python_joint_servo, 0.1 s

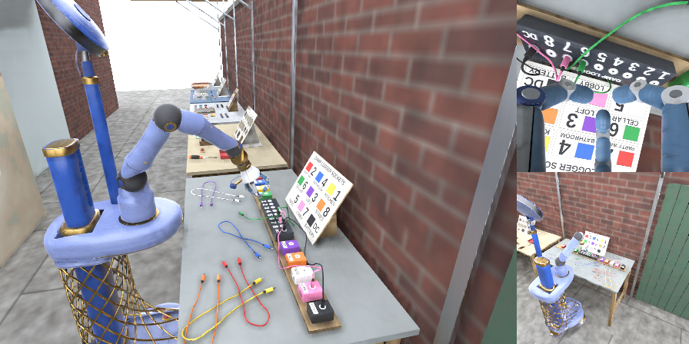R joints 43 37 59 114 -70 35 -17, 586 18 999, 45 -2 -89, 21 97 9, 25, tips 0 -21 133, 18 10 132, -18 11 132. Torso joints 577. Base. Camera 344 -1199 1618, 17 91 -38, 98 -19 -2
arm.servo_j([0.751, 0.640, 1.033, 1.989, -1.229, 0.613, -0.295])
arm.gripper.move(0.025)
arm.move_thumb(0.000, -0.021, 0.133)
arm.move_index(0.018, 0.010, 0.132)
arm.move_middle(-0.018, 0.011, 0.132)
torso.move(0.577)
base.move(0.000, 0.000, 0.000)

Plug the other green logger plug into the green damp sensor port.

arm.servo_j([0.858, 0.773, 1.179, 1.888, -0.922, 0.751, -0.519])
arm.gripper.move(0.026)
arm.move_thumb(0.000, -0.020, 0.132)
arm.move_index(0.018, 0.011, 0.133)
